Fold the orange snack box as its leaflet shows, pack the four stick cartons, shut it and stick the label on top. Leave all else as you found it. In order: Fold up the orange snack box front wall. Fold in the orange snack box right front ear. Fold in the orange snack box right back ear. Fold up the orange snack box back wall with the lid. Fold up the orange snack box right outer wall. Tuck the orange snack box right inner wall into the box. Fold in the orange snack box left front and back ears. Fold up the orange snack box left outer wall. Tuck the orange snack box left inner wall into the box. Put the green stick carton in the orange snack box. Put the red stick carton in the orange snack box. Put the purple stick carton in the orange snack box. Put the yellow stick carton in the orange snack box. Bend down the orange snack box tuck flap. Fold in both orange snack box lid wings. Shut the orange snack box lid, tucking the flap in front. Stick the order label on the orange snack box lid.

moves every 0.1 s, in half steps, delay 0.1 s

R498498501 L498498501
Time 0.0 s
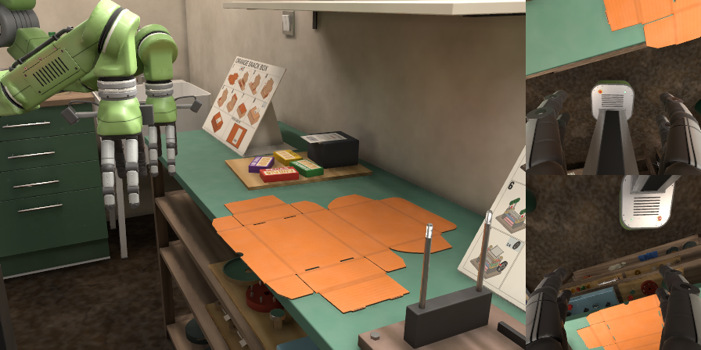C519 R442574456500600500488500599126t518426647i518574647m482574647r482426647e372539474 L443587532500600500512500401126t518574647i518426647m482426647r482574647e376541565

B500498501
B500492503
B500484507
B499475510
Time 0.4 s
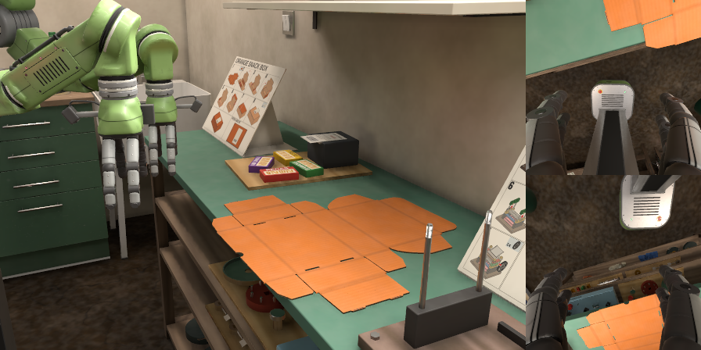C519 R443574455500600500487500599126t518426647i518574647m482574647r482426647e373539471 L444587531500600500513500401126t518574647i518426647m482426647r482574647e376541562

L498500492 B499467513
R498502490 B499459516
B500453519
B500447521
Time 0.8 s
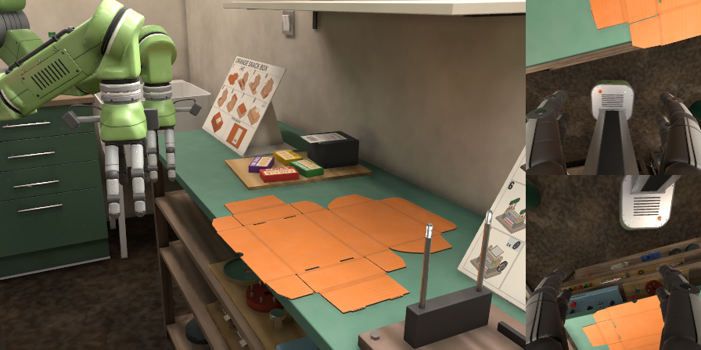C519 R447574443500600500483500599126t518426647i518574647m482574647r482426647e377539457 L445587519500600500517500401126t518574647i518426647m482426647r482574647e376541548

B500443522
B500440524
B500438525
B500436526
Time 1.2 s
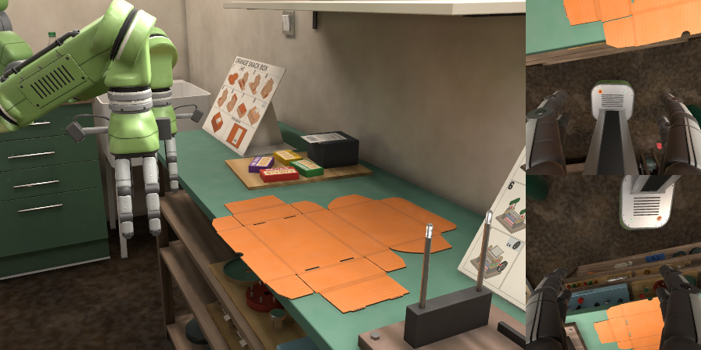C519 R455574426500600500476500597126t518426647i518574647m482574647r482426647e384539435 L448587501500600500524500403126t518574647i518426647m482426647r482574647e377541526

B500436526
B500436526
B500438524
B500441523
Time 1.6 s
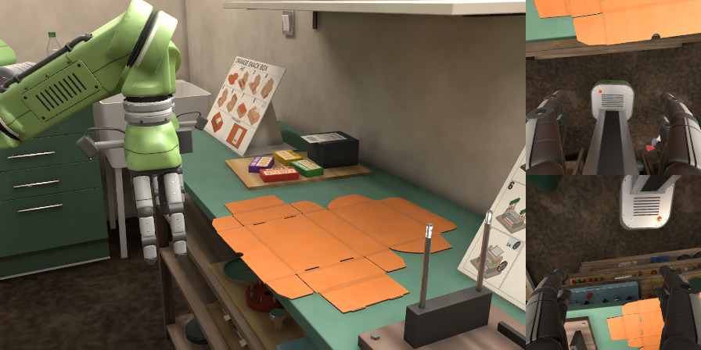C519 R466574408500600500469500595126t518426647i518574647m482574647r482426647e394539412 L453587483500600500531500405126t518574647i518426647m482426647r482574647e380541502

B500447521
B499452520
B499458517
B499465514
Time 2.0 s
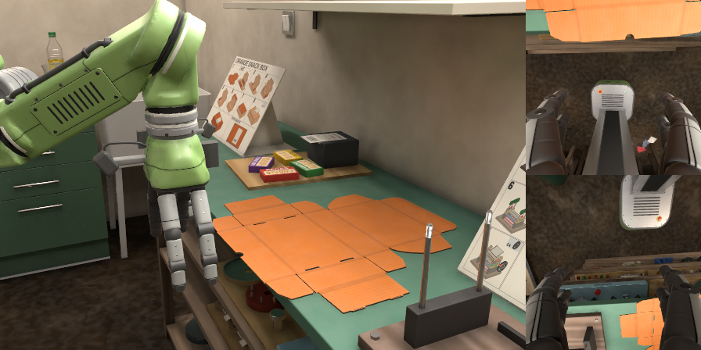C519 R475574394500600500464500593126t518426647i518574647m482574647r482426647e402539395 L457587468500600500536500407126t518574647i518426647m482426647r482574647e383541484

B500473511
B500480508
B500488505
hold
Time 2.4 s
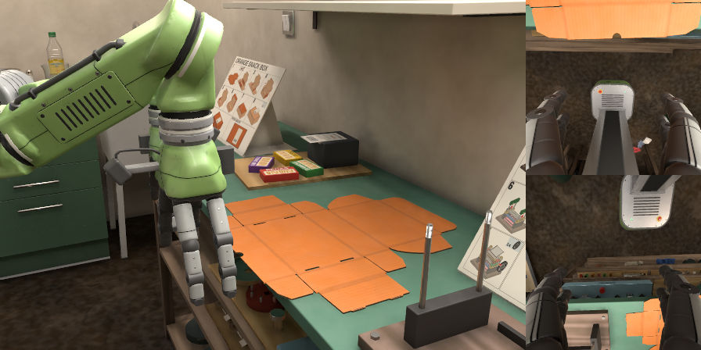C519 R479574388500600500462500592126t518426647i518574647m482574647r482426647e407539388 L460587462500600500538500408126t518574647i518426647m482426647r482574647e385541476

hold
hold
hold
hold
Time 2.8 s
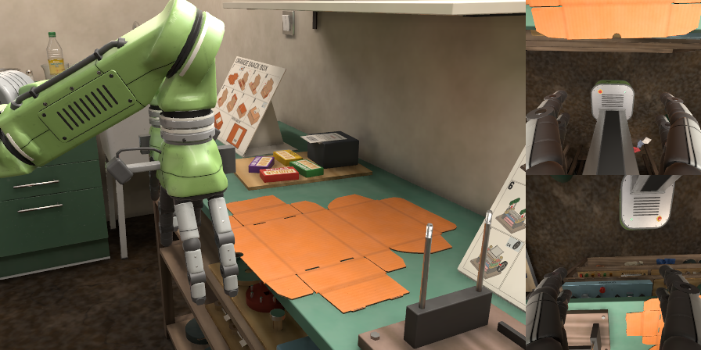C519 R478574389500600500462500592126t518426647i518574647m482574647r482426647e407539388 L459587463500600500539500408126t518574647i518426647m482426647r482574647e385541476

hold
Lt500501500i500499500m500499500r500501500
Lt500508496i500492496m500492496r500508496
Lt500517489i500482490m500482490r500518490
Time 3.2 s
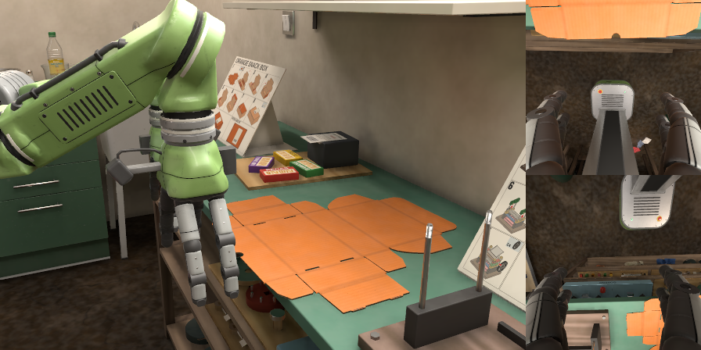C519 R479574389500600500462500592126t518426647i518574647m482574647r482426647e407539388 L460587462500600500538500408126t518576646i518424646m482424646r482576646e386541476

Lt500524484i500476485m500476485r500524485
Lt500519484i500479485m500479485r500521485
Lt500511490
hold
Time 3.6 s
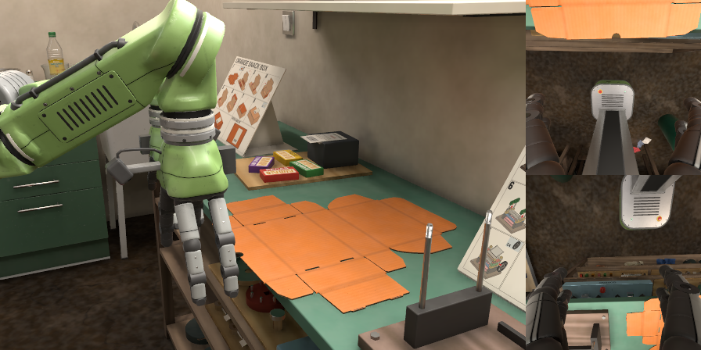C519 R478574389500600500462500592126t518426647i518574647m482574647r482426647e407539388 L459587463500600500539500408126t518599629i518401632m482401632r482599632e386541476

Lt500501499i500498498m500498498r500502498
hold
Rt500499499i500502499m500502499r500498499
Rt500492496i500508496m500508496r500492496
Rt500482489i500518490m500518490r500482490
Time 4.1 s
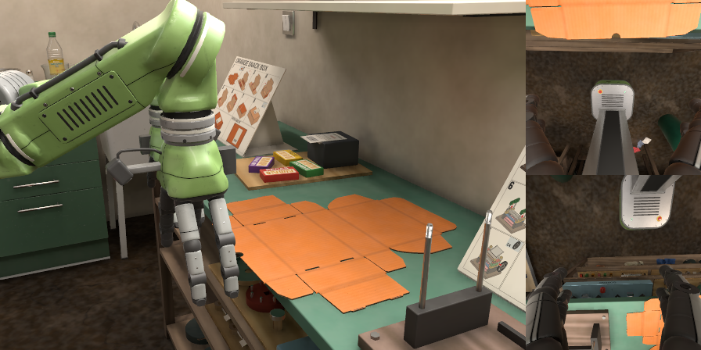C519 R478574389500600500462500592126t518425646i518575646m482575646r482425646e407539388 L460587463500600500539500408126t518601627i518399629m482399629r482601629e386541476

Rt500477484i500524485m500524485r500476485
Rt500481484i500521485m500521485r500479485
Rt500489490i500513490m500513490r500487490
Rt500496496
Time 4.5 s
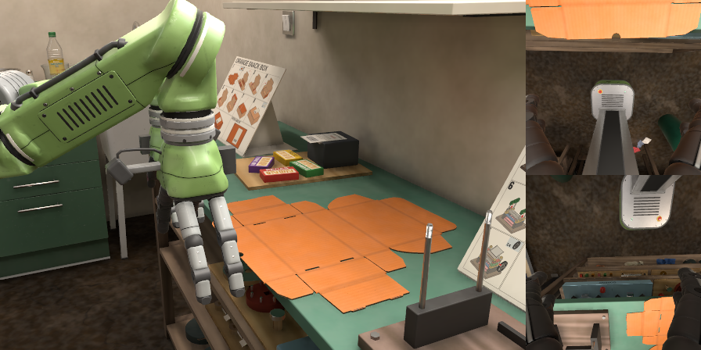C519 R478574389500600500462500592126t518401629i518599632m482599632r482401632e407539388 L460587463500600500539500408126t518601627i518399629m482399629r482601629e386541476

hold
hold
R519490465477482493500t500505504i500494504m500494504r500506504 L534488535518504483500t500495504i500506503m500506503r500494503
R542482430451466485500t500511509i500488508m500488508r500512508e510494502 L570476571537508465500t500489509i500512508m500512508r500488508
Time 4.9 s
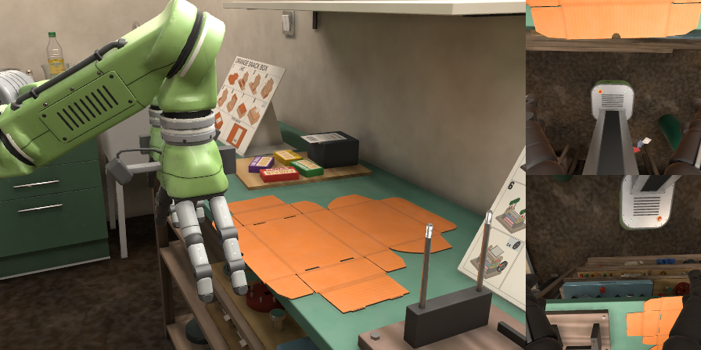C519 R480574386501600495458505591126t518400628i518601630m482601630r482399630e407539388 L462587465503600504538503407126t518600628i518401631m482401631r482599631e386541476

R562466414436456481500t500512509i500487508m500487508r500513508e516500501 L595458586545510455500t500489509i500513508m500513508r500487508e504504498
R573452420434452480500t500512509i500488507m500488507r500512507 L599444582548512451500t500488509i500512508m500512508r500488508
R584432428431450479500t500511508i500490506m500490506r500509506 L601424577550512451500t500488509i500510507m500510507r500490507
R591414440428450478500t500509507i500488508m500488508r500512508 L602406569551514448500t500489508i500512508m500512508r500488508
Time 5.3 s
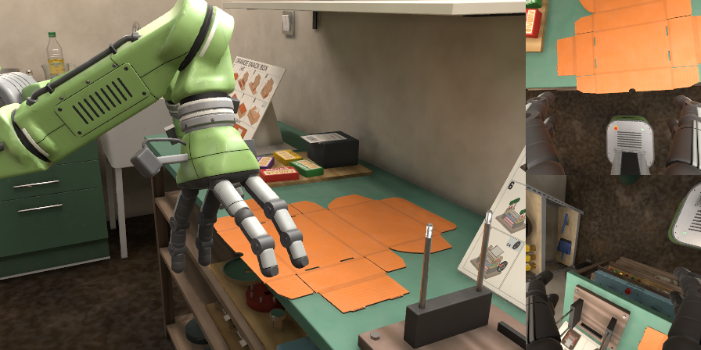C519 R495564369522587456436547561126t518415640i518586639m482586639r482414639e411540388 L483576483535588534534521409126t518585640i518415640m482415640r482585640e388542475

R599394461426448477500t500510506i500490507m500490507r500511507 L601388557552518445500t500489507i500512507m500512507r500488507
R602380482423448476500t500509505i500490506m500490506r500512506 L596374542553520443500t500490504i500513504m500513504r500487504
R601364509420446475500t500508503i500488503m500488503r500512503 L591358522552524441500t500491502i500513502m500513502r500487502
R600350526417446472500t500507501i500487501m500487501r500511501 L585346512553526443500t500493500i500512500m500512500r500488500
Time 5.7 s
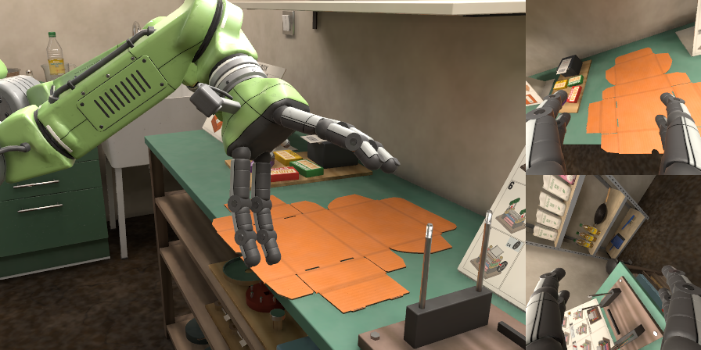C519 R517541364554551433433574504126t518427647i518573646m482573646r482428646e416542390 L504550492568552552534540415125t518572647i518431647m482431647r482569647e390544474

R590340529415452473500t500505500i500488500m500488500r500512500 L570338527555522444500t500496500i500512500m500512500r500489500
R577336519415460473500t500505500i500489500m500489500r500512500 L557334551556518445500t500496500i500511500m500511500r500489500
R564338519411466475500t500506500i500488500m500488500r500512500 L539336561558516449500t500492500i500512500m500512500r500488500
R553344529409470478500t500510500i500488500m500488500r500512500 L524340562560514453500t500490500i500512500m500512500r500488500
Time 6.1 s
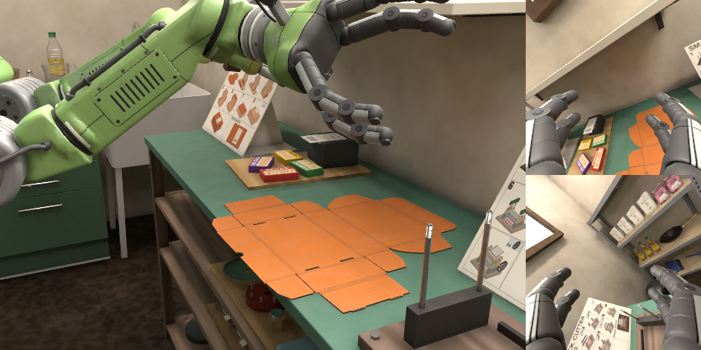C519 R534507368577500437453568443107t518434647i518557647m482557647r482443647e420543391 L517517501585504553541557429103t518564647i518445647m482445647r482555647e393544476

R543354546407472479500t500510500i500488500m500488500r500512500 L513352551563516460500t500490500i500512500m500512500r500488500
R536368563404474483500t500509500i500488500m500488500r500512500 L504366538565518468500t500490500i500512500m500512500r500488500
R530392579401474486500t500509500i500488500m500488500r500512500 L498390521566520476500t500491500i500512500m500512500r500488500
R526412589403474490500t500509500i500488500m500488500r500512500 L495412509567522482500t500490500i500512500m500512500r500488500
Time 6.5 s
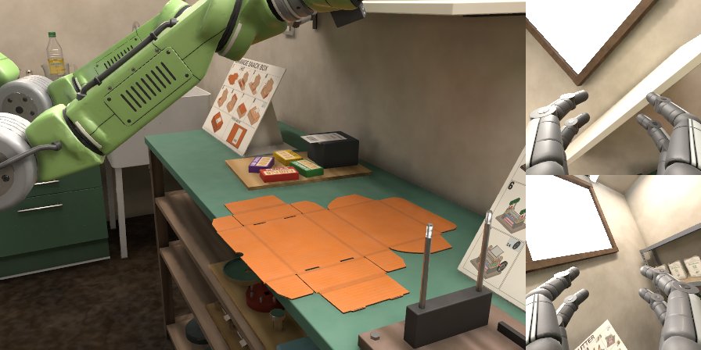C519 R543479381584458466472520406080t518447647i518543647m482543647r482457647e424542390 L520489508587465535549574453076t518551647i518460647m482460647r482540647e395543481

R518444586415478493500t500510500i500488500m500488500r500512500 L493442503560520492500t500490500i500512500m500512500r500488500
R511470576428482496500t500510500i500488500m500488500r500512500 L490462502550516499500t500490500i500511500m500511500r500489500
R508486571431484499500t500510500i500494500m500494500r500505500 L489480501546514503500t500490500i500505500m500505500r500495500
R510504579421482501500t500511500i500495500m500495500r500505500 L491498500551516510500t500488500i500504500m500504500r500496500e487434515
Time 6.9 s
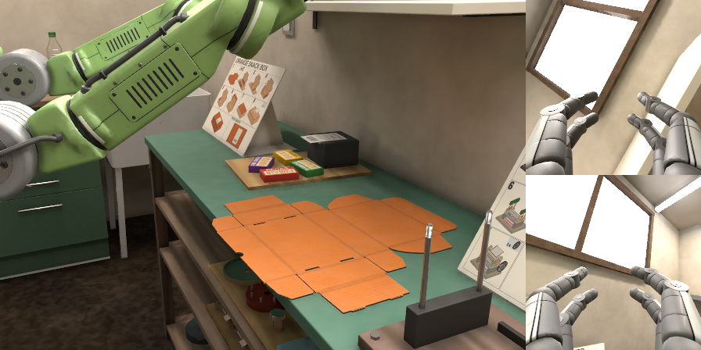C519 R547471398585447503484469406055t518459647i518530647m482530647r482470647e424537389 L519480508589455509546586477051t518539647i518472647m482472647r482528647e391528484

R512526589409480504500t500512500i500496500m500496500r500504500 L493520503558518520500t500488500e494454520
R511558585402478508500i500499500m500499500r500501500 L491550515559518532500t500497499i500507499m500507499r500493499e497472523
R509582573402478512500t500507498i500488497m500488497r500512497e514474491 L487574528558516539500t500491497i500517495m500517495r500483495e500490524
R504602551404478516500t500502500i500499500m500499500r500501500e518490492 L475592542554512546500t500498499i500501499m500501499r500498499e501502526
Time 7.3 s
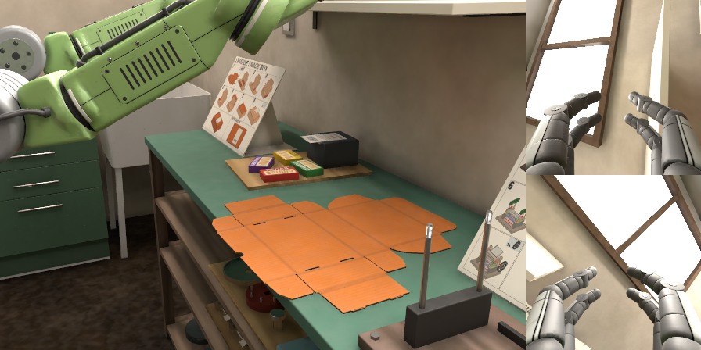C519 R550481416583467544497418443038t518471647i518526646m482526646r482474646e425529388 L517489510595475483527596510034t518529646i518479646m482479646r482521646e389522488

R496618535405478518500t500504499i500495499m500495499r500505499e523496492 L468606550550510552500t500497501i500494501m500494501r500505501
R477630555405470519500t500502501i500504501m500504501r500496501 L465614519548516557500
R455634589408458520500 L467618476546524561500
R432636606410450520500e523494516 L464622446544528561500
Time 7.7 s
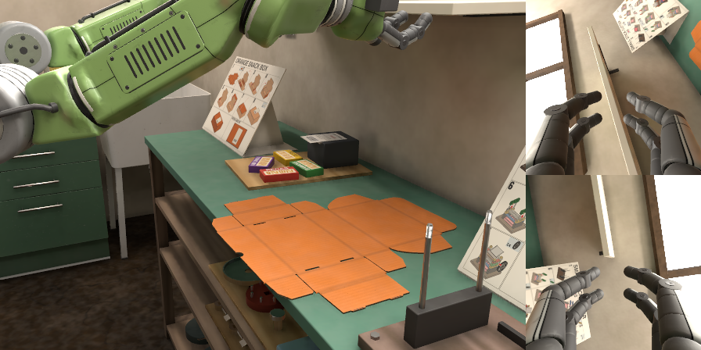C519 R546508429573514567513401506034t518474647i518524646m482524646r482476646e428528387 L511514513594520471494591542036t518526647i518474646m482474646r482525646e389519491

R419632601413444516500 L458618442544530561500
R413624580414444513500 L449610457544528561500
R411614556415444513500 L441600472545524559500
R414596529418446509500e521490528 L432584492546520556500
